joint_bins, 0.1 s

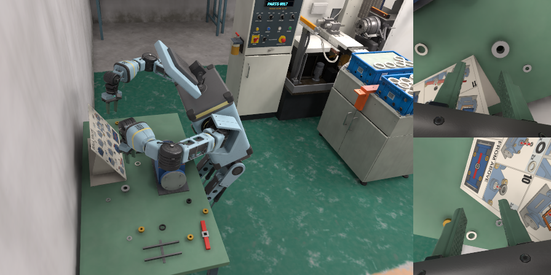R joints 127 50 -98 95 -81 82 -80, 550 -270 212, 11 12 -99, 82 55 15, 41. L joints 130 38 -101 106 102 -85 27, 481 163 204, 0 0 -100, 63 78 0, 41. Torso joints 428. Base. Camera 525 1415 1357, -26 -73 -63, -96 27 8

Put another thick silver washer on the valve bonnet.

125 131 128 113 131 122 142 96 123 128 127 121 123 132 107 96 127 128 128 128
